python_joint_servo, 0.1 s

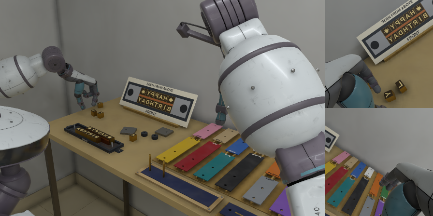R joints 163 62 -61 109 -88 110 -133, 651 -320 287, 0 0 -100, 100 0 0, 119, tips 21 -14 152, 30 130 154, 6 130 155. L joints 150 76 -81 106 82 -76 28, 790 449 55, 3 -2 -100, -100 6 -3, 18, tips 21 -31 154, 23 -85 155, 8 -54 93. Torso joints 77. Base. Camera 24 -616 562, 71 59 -38, 64 -77 1
right.servo_j([2.843, 1.075, -1.064, 1.905, -1.543, 1.923, -2.329])
right.gripper.move(0.119)
right.move_thumb(0.021, -0.014, 0.152)
right.move_index(0.030, 0.130, 0.154)
right.move_middle(0.006, 0.130, 0.155)
left.servo_j([2.622, 1.329, -1.408, 1.848, 1.439, -1.322, 0.483])
left.gripper.move(0.018)
left.move_thumb(0.021, -0.031, 0.154)
left.move_index(0.023, -0.085, 0.155)
left.move_middle(0.008, -0.054, 0.093)
torso.move(0.077)
base.move(0.000, 0.000, 0.000)

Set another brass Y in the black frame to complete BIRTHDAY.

left.servo_j([2.621, 1.318, -1.409, 1.847, 1.430, -1.325, 0.487])
left.move_thumb(0.021, -0.032, 0.154)
left.move_index(0.023, -0.084, 0.155)
left.move_middle(0.008, -0.055, 0.092)
